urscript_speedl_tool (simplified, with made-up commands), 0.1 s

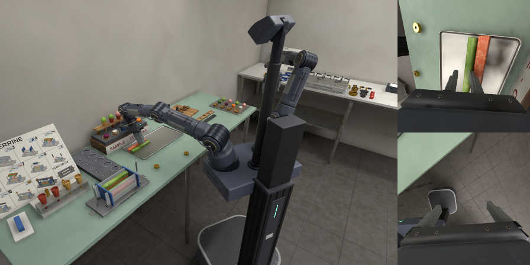R 502 573 1571, 0 100 0, 90 0 44, 110. L -338 841 1309, 40 88 -25, -74 47 48, 27. Base. Camera 888, 2 50 86, 100 -3 0

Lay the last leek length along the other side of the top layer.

right: speedl(in_tool([0.000, 0.000, 0.000, 0.00, 0.00, 0.00]), a=5)
right: rq_move(0)
left: speedl(in_tool([-0.001, 0.037, -0.020, 0.00, 0.00, 0.00]), a=5)
left: rq_move(192)
set_base([0.000, 0.000, 0.00])
